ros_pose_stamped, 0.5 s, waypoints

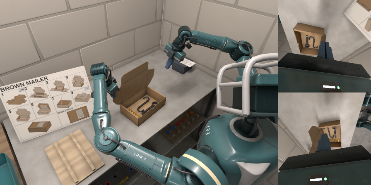R 532 -179 242, 23 19 -95, -97 -4 -24, 0. L 597 161 181, 11 -30 -95, 99 11 8, 2. Base. Camera -18 516 825, 56 -49 -67, -66 -75 0
right_pose: {position: {x: 0.5322, y: -0.1787, z: 0.2425}, orientation: {x: -0.720, y: 0.678, z: -0.020, w: 0.149}}
right_gripper: {position: 0.0000}
left_pose: {position: {x: 0.5969, y: 0.1614, z: 0.1811}, orientation: {x: 0.664, y: 0.729, z: -0.076, w: 0.145}}
left_gripper: {position: 0.0020}
base: {forward: 0.0000, left: 0.0000, turn_left: 0.000}

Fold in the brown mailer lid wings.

right_pose: {position: {x: 0.5642, y: -0.1304, z: 0.2655}, orientation: {x: -0.732, y: 0.672, z: 0.005, w: 0.108}}
right_gripper: {position: 0.0003}
left_pose: {position: {x: 0.5588, y: 0.1570, z: 0.1737}, orientation: {x: 0.670, y: 0.705, z: 0.022, w: 0.233}}
left_gripper: {position: 0.0000}
base: {forward: 0.0000, left: -0.0002, turn_left: 0.000}
